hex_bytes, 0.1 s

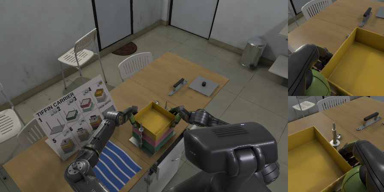R 150 910 757, -61 79 3, 7 1 100, 61, tips 0 10 122, 19 90 124, 3 83 125, -13 79 121, -27 80 109. L -18 911 749, 56 83 5, 12 -2 -99, 60, tips 1 -12 122, 18 -91 125, 3 -83 125, -12 -79 122, -28 -81 109. Base. Camera 1058, 1 69 72, 100 -1 0

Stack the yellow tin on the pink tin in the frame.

7FC8017F08008008008527D77BE80F7FE83980D80081280A8008008008008008007EC8027F98008008008987DA8338007F77E37F87FF7ED805800800800800800800800800800
